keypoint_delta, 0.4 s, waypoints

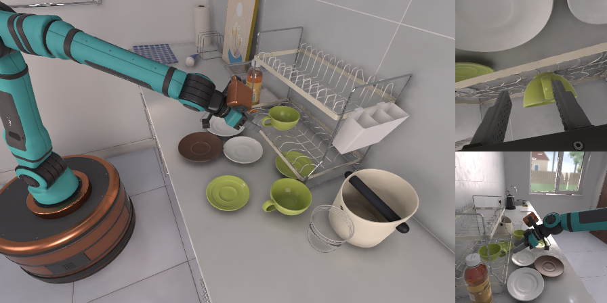R 94 438 613, 76 60 24, -30 0 95, 50. Camera 1388, 2 68 73, 100 -2 0

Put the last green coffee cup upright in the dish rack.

R458498324504496512492497517
